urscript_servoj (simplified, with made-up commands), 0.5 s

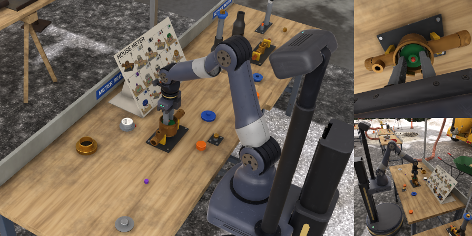R joints 14 33 91 0 56 -14, 481 -104 94, 0 0 -100, 0 -100 0, 28. Torso joints 506. Base. Camera -198 1167 1314, 34 -68 -64, -87 -49 6
servoj([0.2431, 0.5765, 1.5955, -0.0010, 0.9732, -0.2419])
rq_move(189)
set_torso([0.506])
set_base([0.000, 0.000, 0.0000])

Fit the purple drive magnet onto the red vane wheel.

servoj([0.0427, 0.4712, 1.6836, -0.0004, 0.9909, -0.0423])
rq_move(173)
